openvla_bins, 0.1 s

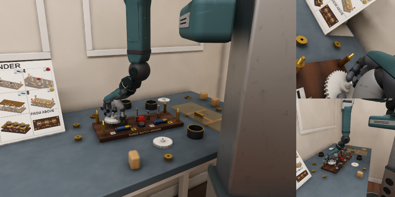R -138 83 850, -2 95 31, -84 -18 51, 18, tips 17 23 106, 17 68 107, 6 44 70. Base. Camera 385, 1 -95 -31

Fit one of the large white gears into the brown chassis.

128 128 128 128 128 128 41 128 130 127 128 126 128 128 128 129 128 128 128
